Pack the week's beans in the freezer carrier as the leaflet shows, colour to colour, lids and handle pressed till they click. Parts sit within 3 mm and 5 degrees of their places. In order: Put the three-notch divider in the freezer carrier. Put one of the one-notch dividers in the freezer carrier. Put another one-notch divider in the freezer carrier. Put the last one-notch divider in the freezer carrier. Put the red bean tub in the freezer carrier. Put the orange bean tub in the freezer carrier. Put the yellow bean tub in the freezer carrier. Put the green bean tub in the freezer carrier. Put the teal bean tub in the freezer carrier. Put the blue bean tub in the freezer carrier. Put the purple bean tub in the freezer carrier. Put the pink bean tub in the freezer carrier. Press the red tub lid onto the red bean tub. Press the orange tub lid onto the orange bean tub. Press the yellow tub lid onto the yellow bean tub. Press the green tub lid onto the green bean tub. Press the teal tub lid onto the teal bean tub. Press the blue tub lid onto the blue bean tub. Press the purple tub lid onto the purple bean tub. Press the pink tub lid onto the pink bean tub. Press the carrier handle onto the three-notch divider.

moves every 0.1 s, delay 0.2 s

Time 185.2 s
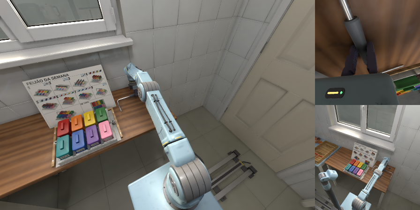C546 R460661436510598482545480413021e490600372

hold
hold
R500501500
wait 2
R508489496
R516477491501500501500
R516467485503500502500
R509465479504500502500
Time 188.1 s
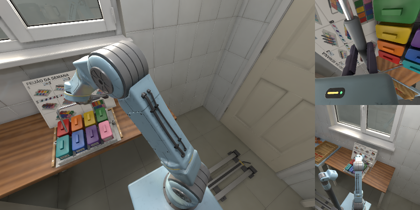C546 R406617371471578555537562431021e480533309

R477517482508501505500
R487522491505500503500
R495519496
R499510498
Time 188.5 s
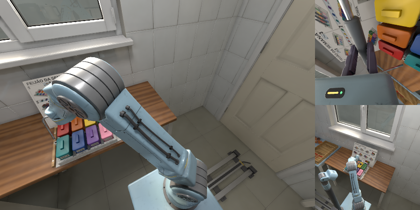C546 R393621361465566567530575442021e468538298

R500502500
hold
hold
R499503501
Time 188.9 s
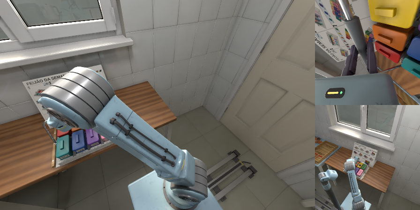C546 R392627360464564568530577443021e464541296

R497507502501501501500
R498507502
R499504500502500501500
R500502500503500502500
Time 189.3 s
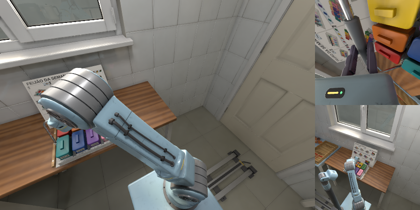C546 R391628360464564568529577443021e462542296

R501501499505500502500
R504499494509500504500e494502482
R506497488514500507500e493503477
R507497485516500508500e492505478
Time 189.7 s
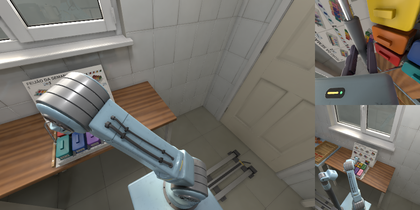C546 R391629360463560571527580447021e461543295

R508499485516500509500e489508477
R508503484515500508500e486512477
R507506485513500507500e485515480
R505505491508500504500
